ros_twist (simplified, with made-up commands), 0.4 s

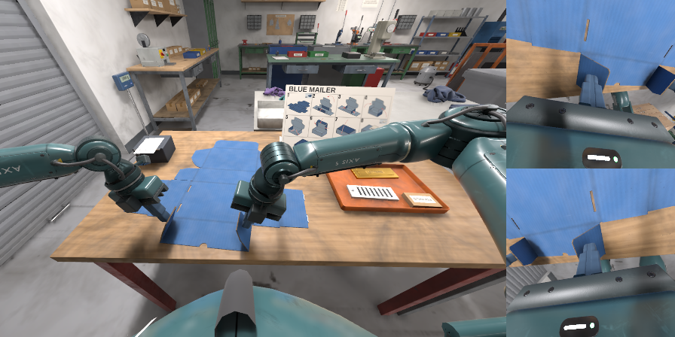R 357 -7 61, 6 29 -96, -18 -94 -30, 0. L 391 212 60, -6 -29 -96, -17 -94 29, 0. Base. Head -4 40. Camera 114 -6 446, 76 -5 -64, -7 -100 0

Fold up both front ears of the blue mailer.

right_twist: {linear: {x: 0.011, y: 0.068, z: -0.079}, angular: {x: -0.20, y: 0.04, z: 0.00}}
right_gripper: {position: 0.000}
left_twist: {linear: {x: -0.013, y: -0.068, z: -0.077}, angular: {x: 0.19, y: -0.03, z: 0.00}}
left_gripper: {position: 0.000}
cmd_vel: {linear: {x: 0.000, y: 0.000}, angular: {z: 0.000}}
head: {pan: 0.00, tilt: 0.00}
